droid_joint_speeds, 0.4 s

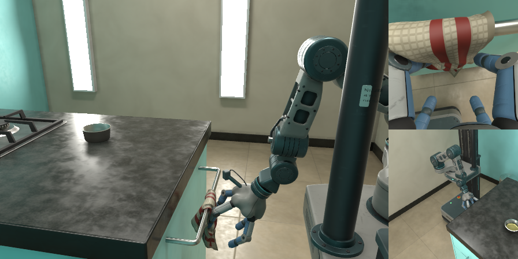R joints 17 -111 53 122 9 -29 150, 228 393 662, 8 57 -82, 61 -68 -41, 101, tips 0 -60 158, 60 0 157, 0 60 157, -60 0 157. Torso joints 515. Camera -590 312 1243, 92 20 -33, 21 -98 0

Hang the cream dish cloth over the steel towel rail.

[0.02, -0.02, -0.01, 0.04, 0.00, -0.02, 0.00, 0.37, 0.000, 0.000, 0.000, 0.000, 0.000, 0.000, 0.000, 0.000, 0.000, 0.000, 0.000, 0.000, 0.000]
